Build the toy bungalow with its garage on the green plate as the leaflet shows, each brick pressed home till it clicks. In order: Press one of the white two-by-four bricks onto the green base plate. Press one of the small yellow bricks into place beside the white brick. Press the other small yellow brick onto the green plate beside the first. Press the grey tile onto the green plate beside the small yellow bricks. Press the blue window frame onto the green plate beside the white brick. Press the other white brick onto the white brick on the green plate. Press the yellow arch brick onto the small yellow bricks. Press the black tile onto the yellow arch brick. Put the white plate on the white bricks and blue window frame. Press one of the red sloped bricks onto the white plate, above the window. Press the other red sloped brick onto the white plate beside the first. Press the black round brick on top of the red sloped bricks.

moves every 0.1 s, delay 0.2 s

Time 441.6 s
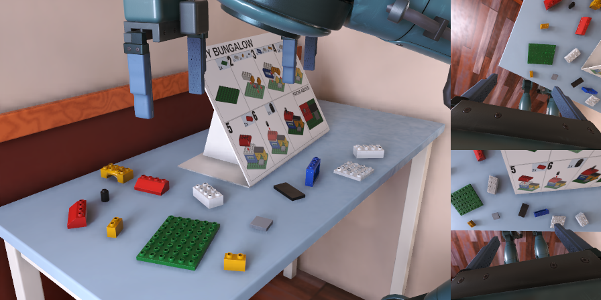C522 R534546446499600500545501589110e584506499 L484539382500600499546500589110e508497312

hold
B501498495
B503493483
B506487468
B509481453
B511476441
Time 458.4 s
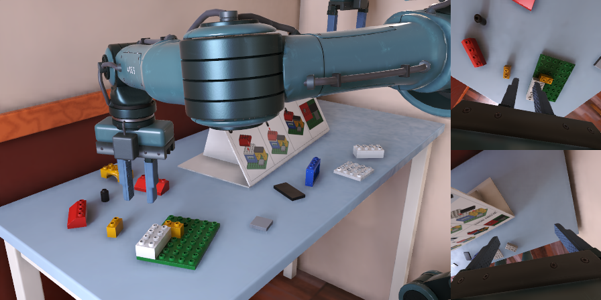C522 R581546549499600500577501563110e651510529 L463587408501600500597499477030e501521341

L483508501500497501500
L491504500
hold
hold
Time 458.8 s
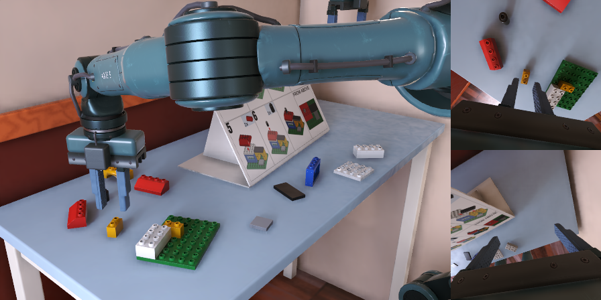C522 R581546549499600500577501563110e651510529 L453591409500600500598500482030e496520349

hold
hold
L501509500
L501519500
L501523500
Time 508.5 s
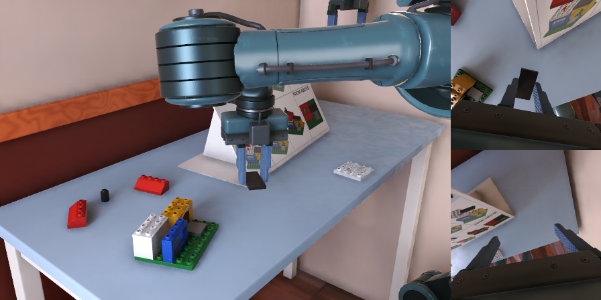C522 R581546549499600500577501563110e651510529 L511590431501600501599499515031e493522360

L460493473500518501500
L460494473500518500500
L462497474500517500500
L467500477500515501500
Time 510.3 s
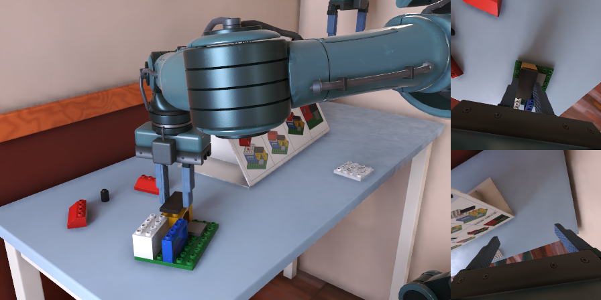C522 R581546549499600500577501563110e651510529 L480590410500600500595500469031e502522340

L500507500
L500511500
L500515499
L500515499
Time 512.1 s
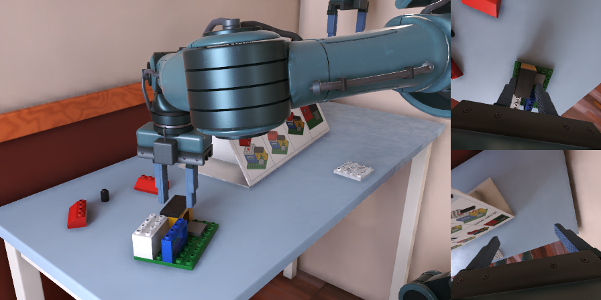C522 R581546549499600500577501563110e651510529 L480589411500600500595500468039e502522340

Re499500500 L539490526500506500500e491495516
L544499529500506499500
L545504530500506499500
L546507529500507499500
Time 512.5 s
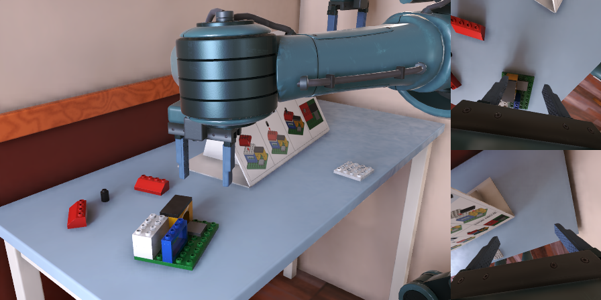C522 R581546549499600500577501563110e651510529 L494583419499600500592501461074e499521343

L546508529500507500500e486498539
L546508530500506500500e486497544
L545507530501506500500e489499548
L546507529500506499500e492501552
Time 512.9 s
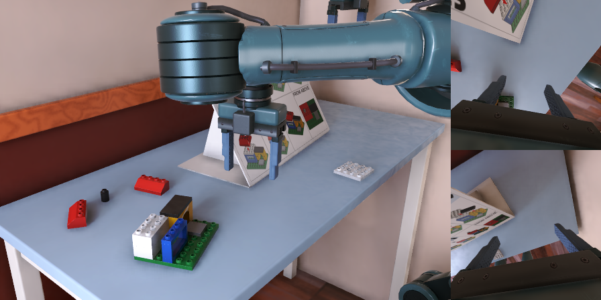C522 R581546549499600500577501563110e651510529 L514586432499600500588500452078e493520358

L546507530500507499500e496503557
L545507530500507500500e501505560
L545507530501506500500e505504559
L545507529501506499500
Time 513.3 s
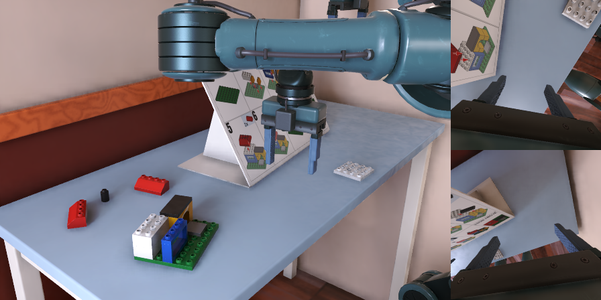C522 R581546549499600500577501563110e650510529 L534589444500600500583500444078e490520382

L546508529500506499500
L545508529500506500500
L543507528500506500500
L539506526501506500500
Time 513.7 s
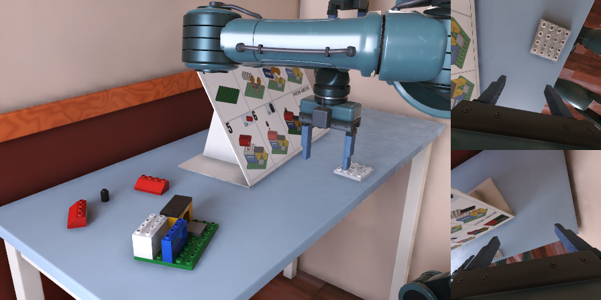C522 R581546549499600500577501563110e650510529 L554593457500600500577500437078e495523408

L530504520501505500500
L520503513e514500520
L510502506500501499500
hold
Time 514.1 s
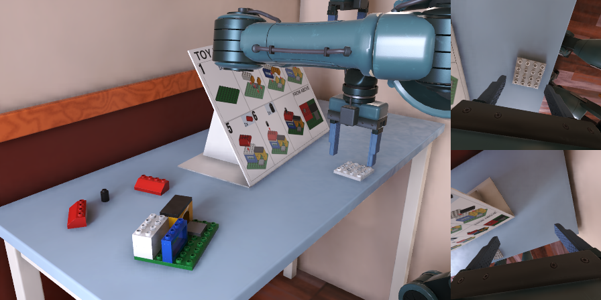C522 R581546549499600500577501563110e650510529 L570595467499600500572500431078e506527427

hold
hold
L500507500
L500515500
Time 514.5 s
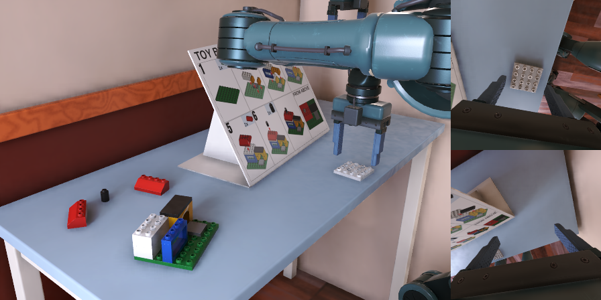C522 R581546549499600500577501563110e650510529 L571595467500600500572500431078e508526429

L500518499
L499516500
L500509500
L500503500
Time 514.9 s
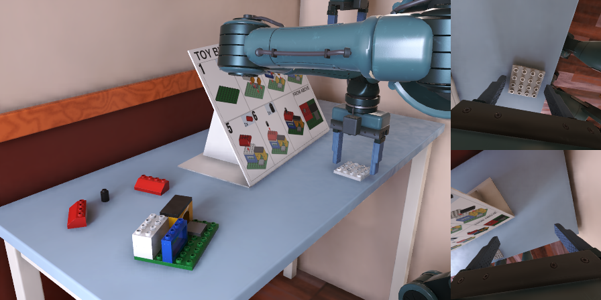C522 R581546549499600500577501563110e650510529 L571601467500600500572500431078e508529429

hold
L500500500500500500460
L500500500500500500460
L500500500500500500460
L500500500500500500460
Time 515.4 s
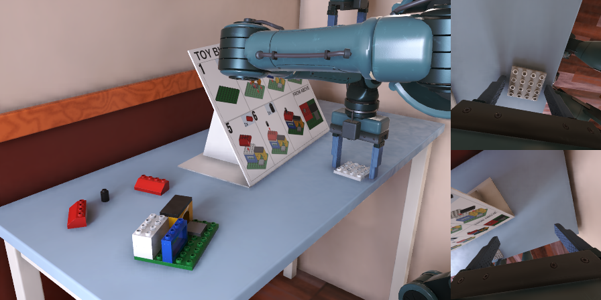C522 R581546549499600500577501563110e650510529 L571603467500600500572500431075e508531429

L500500500500500500490
L500500500500500500490
L499498499500500500490
L497491498
L493483495500499500500
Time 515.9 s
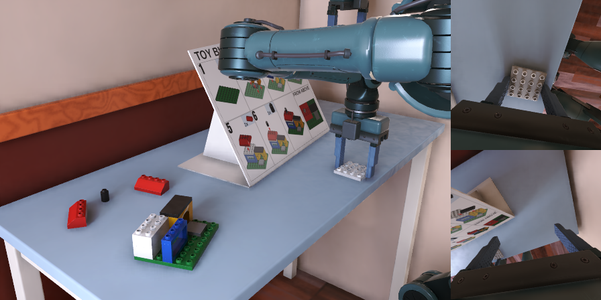C522 R581546549499600500577501563110e650510529 L571603467500600500572500431063e508531429

L481479486500497500500
L469480476500495500500
L461484470500494500500
L458489467499494500500e476488448
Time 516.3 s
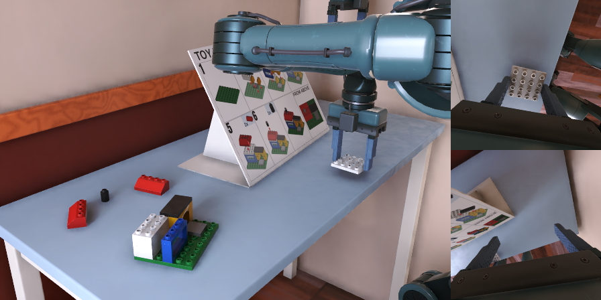C522 R581546549499600500577501563110e651510529 L567596464500600500573500432063e504527424

L457493466499494500500e479488443
L457494466500495500500
L456494466500495500500
L456494466499494501500
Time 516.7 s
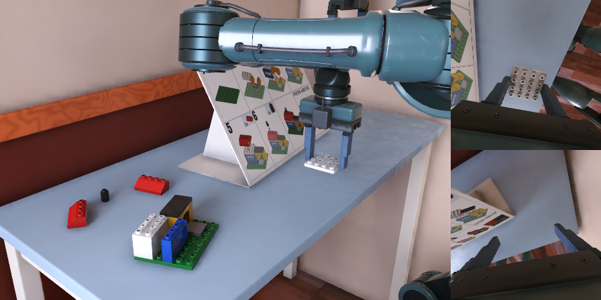C522 R581546549499600500577501563110e651510529 L549591451500600500579500439063e493522402

L456494466499494501500
L456494466499494500500
L456494465500494500500
L456494466500494501500
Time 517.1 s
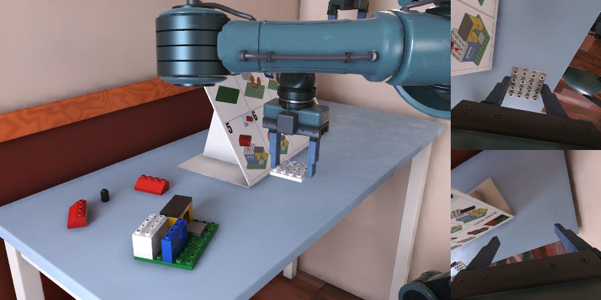C522 R581546549499600500577501563110e651510529 L530588436500600500584500446063e490521373

L456494466500494501500
L456494466499494500500
L456494466499494500500
L456494466500494501500
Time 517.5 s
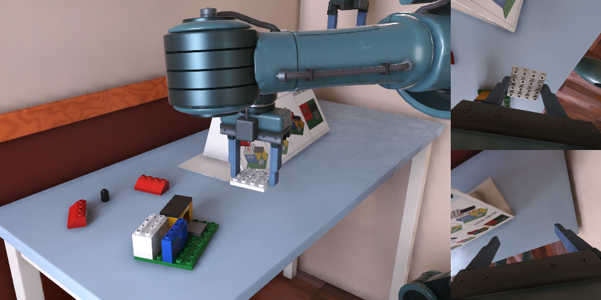C522 R581546549499600500577501563110e651510529 L510586422500600500588500453063e497521348

L456495466500495501500
L456497466499495500500
L459502468499494500500
L463508471500495501500
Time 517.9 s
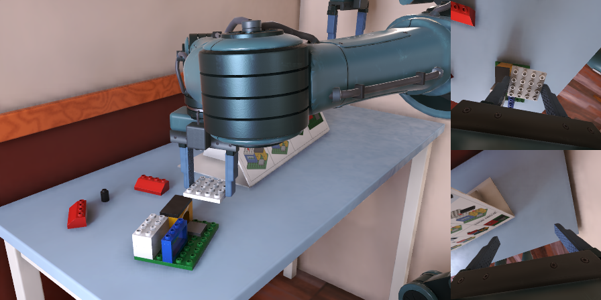C522 R581546549499600500577501563110e651510529 L491583407500600500592500461063e506522333

L475513481500496501500
L488515490
L496510497
hold
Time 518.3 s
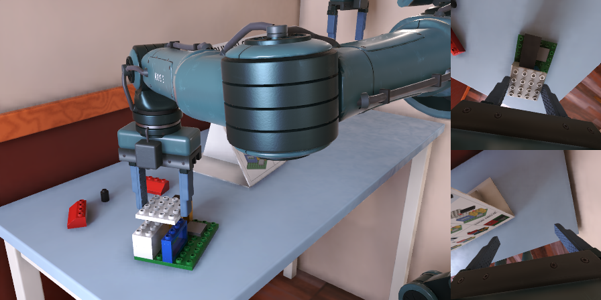C522 R581546549499600500577501563110e651510529 L476586396501600500595499468063e509522329

hold
L500500501
hold
L500500500
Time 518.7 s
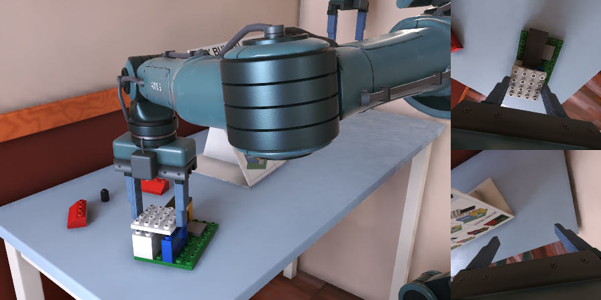C522 R581546549499600500577501563110e651510529 L475589395500600500595500468063e509522329

hold
L500502500
L500504500
L500504500
L500502501
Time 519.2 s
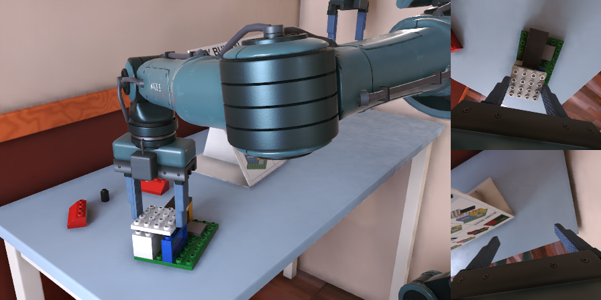C522 R581546549499600500577501563110e650510529 L474589395500600500595500468063e509522329

L500502501
L500503500
L500505500
L500507500
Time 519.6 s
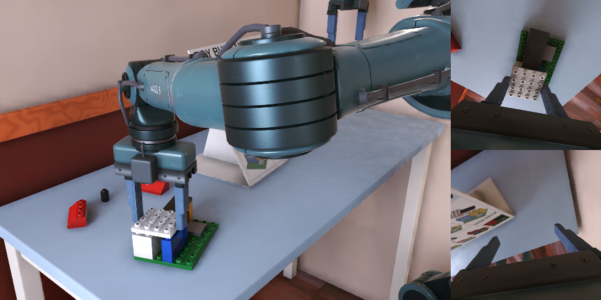C522 R581546549499600500577501563110e650510529 L475590395500600500595500468063e509522329

L500511500
L501516500500500499500
hold
L501516499
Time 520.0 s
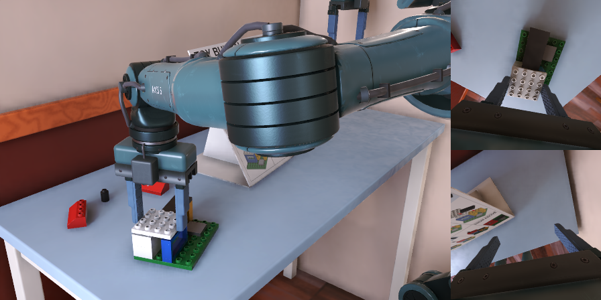C522 R581546549499600500577501563110e650510529 L475591395500600500595500468063e509522330

hold
hold
L500507500500500499500
L500502500500500500500
L500500501
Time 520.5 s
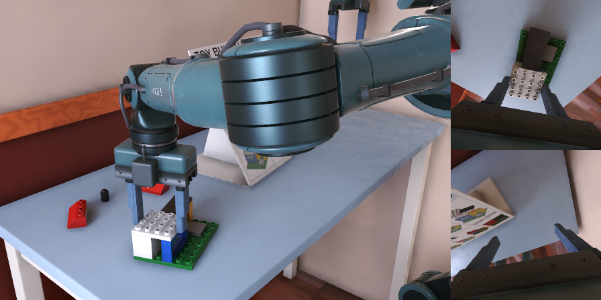C522 R581546549499600500577501563110e651510529 L475591395500600500595500468063e509522330

L500500501500500500510
L500500500500500500508
hold
hold
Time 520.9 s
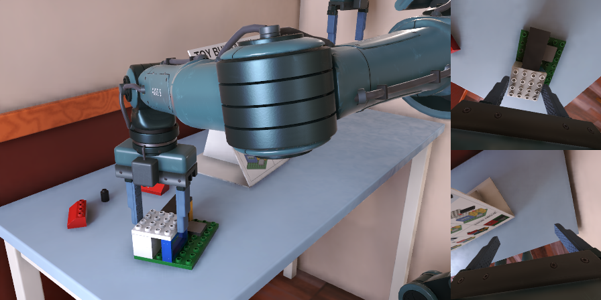C522 R581546549499600500577501563110e651510529 L475591395500600500595500468070e509523330

L500499500
L500492502
L499484506500501500507
L497480517500502500500
L493481529500502500500
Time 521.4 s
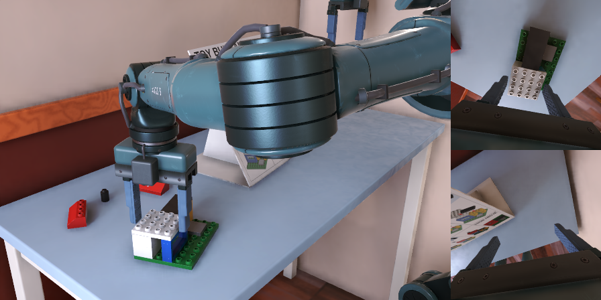C522 R581546549499600500577501563110e650510529 L474590396500600500595500468071e509522330

L490491540500502500500
L490501548500503500500
L490508551500504500500
L489510551500503500500
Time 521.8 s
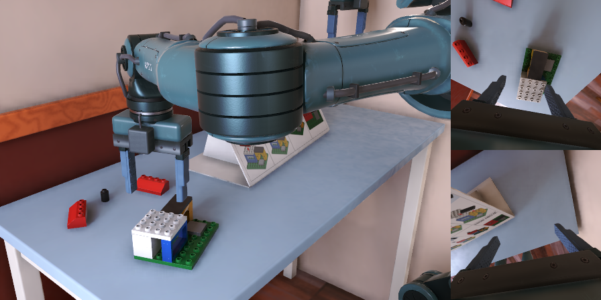C522 R581546549499600500577501563110e650510529 L472583407500600500594500466078e502522338

L488511550500503500500e482501548
L489512549501503500500e486501548
L489511547501503501500e490501546
L491510542500503501500
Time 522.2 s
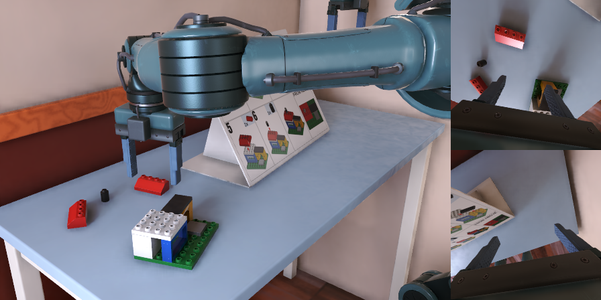C522 R581546549499600500577501563110e650510529 L468587429501600499592499461078e493523359

L493507532
L495505521500501500500
L497502510
hold
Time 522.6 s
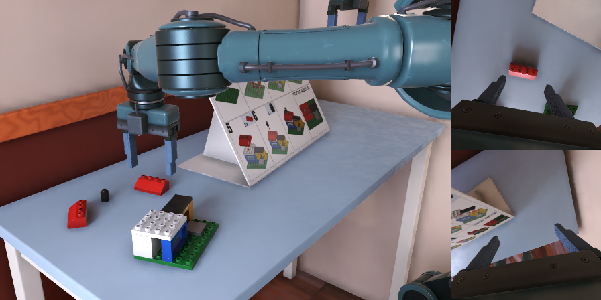C522 R581546549499600500577501563110e650510529 L464591447500600500590500457078e490524378

L500500500
hold
L500501500
L500505500
L500511500
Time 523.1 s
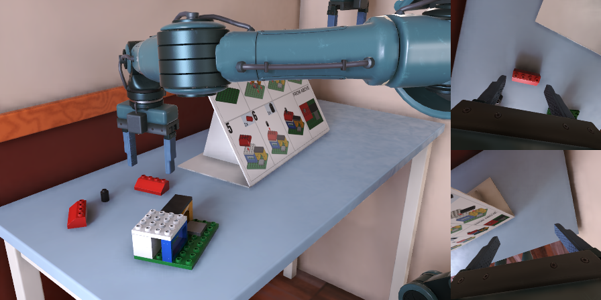C522 R581546549499600500577501563110e650510529 L464592450500600500590500457078e490525381

L500517499
L500520500
L500517500
L501512500501500500460
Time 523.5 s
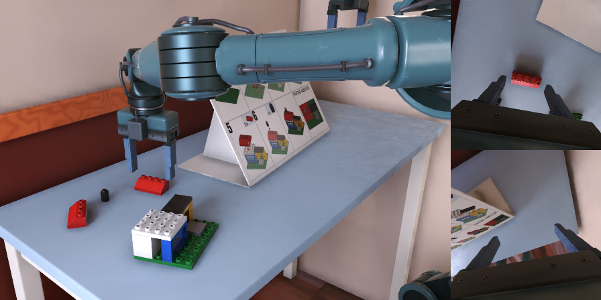C522 R581546549499600500577501563110e650510529 L464596450500600500590500457078e490526381

L500506500501500500460
L500502500500500500460
L500500500500500500460
L500500500500500501490
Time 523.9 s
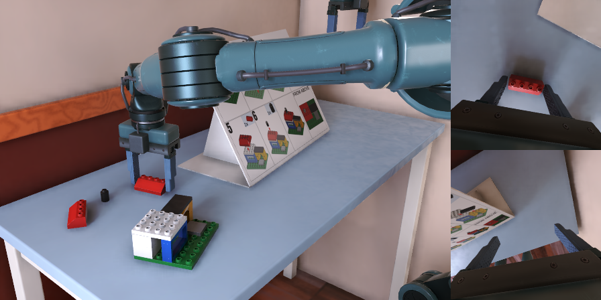C522 R581546549499600500577501563110e650510529 L464602450500600500590500457068e490529381

L500500500500500500490
L500499500500500500490
L500493499500497500500
L501485496500493500500
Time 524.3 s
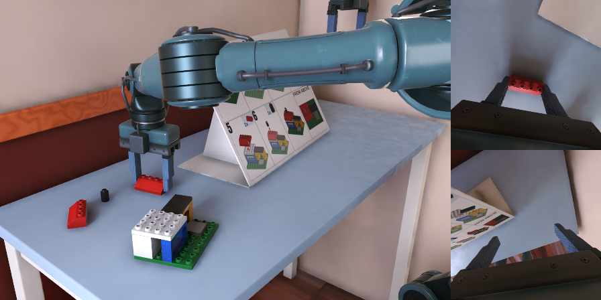C522 R581546549499600500577501563110e650510529 L464602450500600500590500457063e490529382

L503477490500485500500
L505474482500477500500
L507475473500472499500
L509480467500470499500e504490465
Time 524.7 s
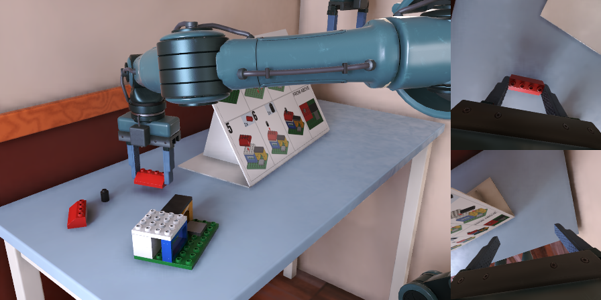C522 R581546549499600500577501563110e650510529 L464596448500600500595500468063e490526378

L510485463499469499500e506490463
L511489461499469499500
L511491461499469499500
L510492461500469499500
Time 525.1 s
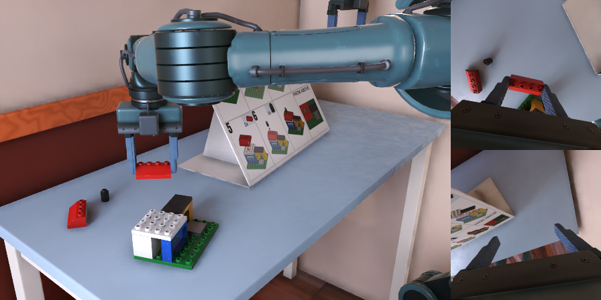C522 R581546549499600500577501563110e650510529 L468587434500600500599500512063e492522363

L510492461500469500500
L511492460500468500500
L511494460499468499500
L511497461499469499500
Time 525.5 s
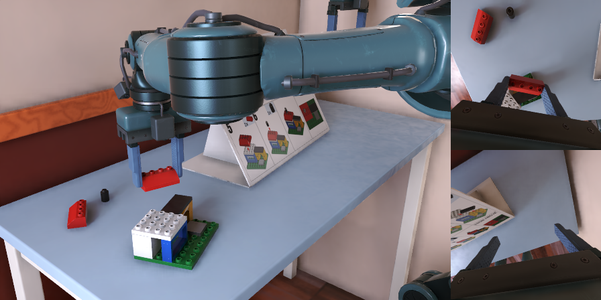C522 R581546549499600500577501563110e650510529 L472583417500600500583500555063e498522346

L510502464500471500500
L508507469500475500500
L505511479500482499500
L503513490500489499500
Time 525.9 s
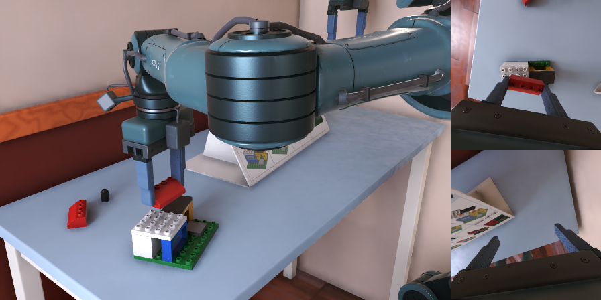C522 R581546549499600500577501563110e650510529 L476582400500600500550500587063e507522332

L501508497500495500500
hold
hold
L500501501499500501500
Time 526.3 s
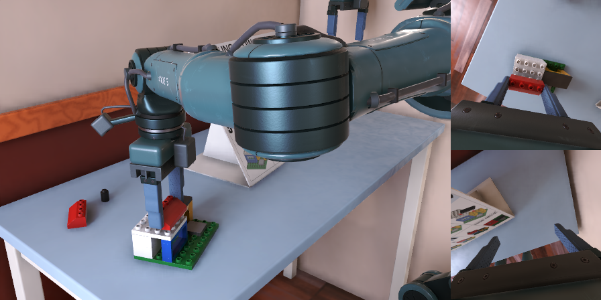C522 R581546549499600500577501563110e650510529 L478586394501600500532500595063e511522327

L500502501
L500503501500500501500
L500503501
L500504500
